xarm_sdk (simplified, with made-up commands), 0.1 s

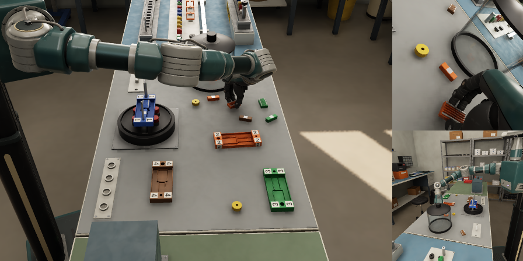R 625 -115 29, 0 -1 -100, -9 100 -1, 19, tips 15 30 124, 24 64 125, 6 64 125, -10 40 62, -21 40 55. Base. Camera 106 -1089 832, 28 71 -65, 93 -37 0
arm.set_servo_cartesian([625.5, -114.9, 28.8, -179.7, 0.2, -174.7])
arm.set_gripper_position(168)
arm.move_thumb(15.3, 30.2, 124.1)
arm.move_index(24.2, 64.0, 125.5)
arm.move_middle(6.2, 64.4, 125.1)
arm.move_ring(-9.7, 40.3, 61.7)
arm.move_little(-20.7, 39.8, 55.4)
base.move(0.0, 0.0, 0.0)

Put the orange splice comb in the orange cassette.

arm.set_servo_cartesian([611.7, -137.7, 54.5, -179.7, 0.2, -177.8])
arm.set_gripper_position(40)
arm.move_thumb(17.1, 46.4, 118.9)
arm.move_index(22.8, 54.1, 123.0)
arm.move_middle(6.0, 55.4, 122.1)
arm.move_ring(-9.7, 40.3, 58.8)
arm.move_little(-20.2, 40.2, 54.4)
base.move(-0.1, 0.1, 0.0)
